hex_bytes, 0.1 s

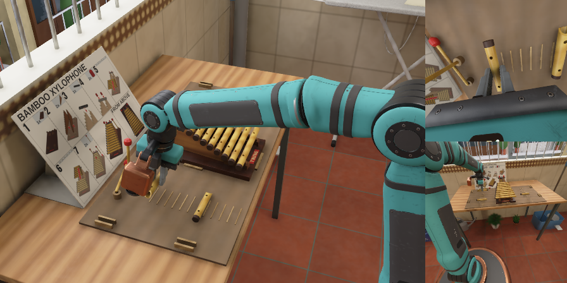R -145 798 892, -13 99 5, 93 14 -33, 17. Camera 1646, 0 60 80, 100 0 0

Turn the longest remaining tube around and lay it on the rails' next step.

84D7E377A8008148A8FF9
